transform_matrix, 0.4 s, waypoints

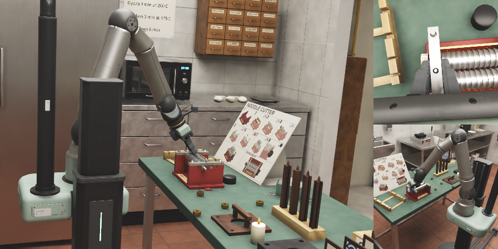R 167 -440 952, -3 -55 -83, -100 5 0, 16. Camera -1562 329 1407, 90 -38 -18, -38 -92 7
matrix: -0.038 -0.999 -0.029 0.167 -0.833 0.048 -0.552 -0.440 0.552 0.003 -0.834 0.952; gripper: 0.016

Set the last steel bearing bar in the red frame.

matrix: -0.039 -0.999 -0.028 0.167 -0.832 0.048 -0.552 -0.440 0.553 0.002 -0.833 0.954; gripper: 0.027
